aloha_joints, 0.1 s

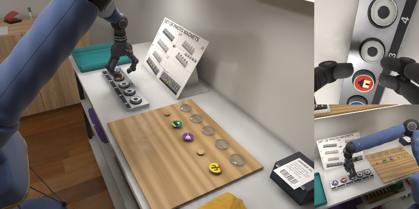R joints 134 -2 -117 95 -57 41 -2, 678 212 73, 1 1 -100, -98 -18 -1, 39, tips 0 -32 158, 15 30 160, -15 30 160. Torso joints 372. Base. Camera 338 -868 672, 36 74 -57, 90 -44 0
[2.338, -0.033, -2.036, 1.654, -0.995, 0.714, -0.031, 0.26, 0.000, -0.032, 0.158, 0.015, 0.030, 0.160, -0.015, 0.030, 0.160, 0.372, 0.000, 0.000, 0.000]

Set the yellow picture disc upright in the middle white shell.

[2.358, 0.043, -2.072, 1.718, -0.984, 0.707, -0.063, 0.26, 0.000, -0.032, 0.158, 0.015, 0.030, 0.160, -0.015, 0.030, 0.160, 0.372, 0.000, 0.000, 0.000]
